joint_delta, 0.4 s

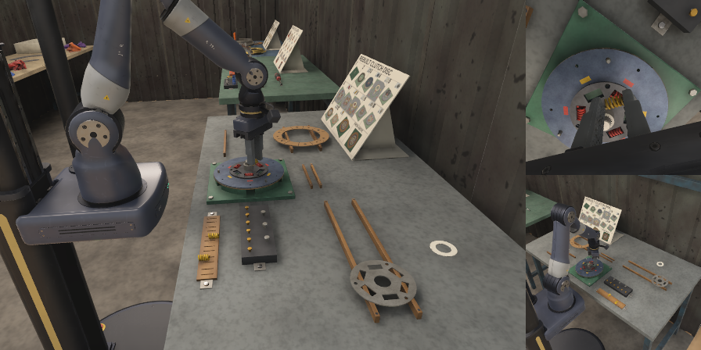R joints -11 27 105 0 48 -130, 423 71 97, 0 0 -100, -63 -78 0, 24. Torso joints 538. Base. Camera 386 -814 498, 6 89 -46, 100 -8 -3

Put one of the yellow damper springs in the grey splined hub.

R465560466501471460496 B500500500
